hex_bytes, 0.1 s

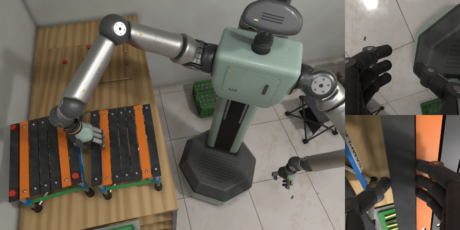R -316 979 484, 22 97 4, 96 -22 17, 33, tips 0 -26 144, 23 25 147, 0 25 147, -23 25 147. L 628 1516 526, 0 100 0, -95 0 31, 30, tips 0 25 145, 23 -23 146, 0 -23 146, -23 -23 146. Base. Camera 2050, 0 84 54, 100 0 0

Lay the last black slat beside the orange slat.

7FF8067F7800800800ABB8007F07FD8008107F48008107F48008107F4800800800800800800C30800800800800800800800800800800800800800800800
